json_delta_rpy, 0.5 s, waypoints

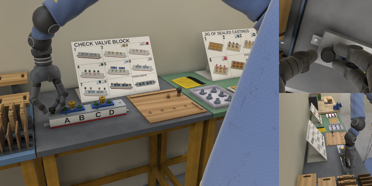R 816 195 80, 0 -1 -100, -10 -99 1, 25, tips 0 -25 176, 15 23 178, -15 23 178. Camera -52 579 520, 65 -65 -39, -71 -70 0

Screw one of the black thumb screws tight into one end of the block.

{"arm": {"position": {"x": -2.1, "y": -1.0, "z": 0.6}, "rotation": {"roll": 0.1, "pitch": 0.1, "yaw": 58.6}, "grip": 0.15, "thumb": {"thumb_x": 0.0, "thumb_y": 2.6, "thumb_z": 0.0}, "index": {"index_x": 0.0, "index_y": -2.5, "index_z": 0.0}, "middle": {"middle_x": 0.0, "middle_y": -2.6, "middle_z": 0.0}}}
